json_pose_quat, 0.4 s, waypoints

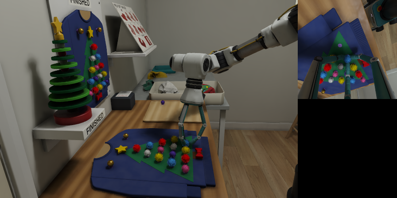R 467 -8 859, 13 22 -97, -50 85 13, 21, tips 0 -17 198, 14 10 199, -14 10 199. Base. Camera 466 717 1281, 17 -93 -32, -98 -16 -6
{"arm": {"position": [0.467, -0.008, 0.859], "rotation": [0.092, -0.253, 0.958, 0.093], "gripper": 0.021, "thumb": [0.000, -0.017, 0.198], "index": [0.014, 0.010, 0.199], "middle": [-0.014, 0.010, 0.199]}, "base": [0.000, 0.000, 0.000]}

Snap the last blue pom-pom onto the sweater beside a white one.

{"arm": {"position": [0.467, -0.008, 0.842], "rotation": [0.090, -0.253, 0.959, 0.091], "gripper": 0.006, "thumb": [0.000, 0.000, 0.193], "index": [-0.007, -0.004, 0.190], "middle": [0.007, -0.004, 0.190]}}
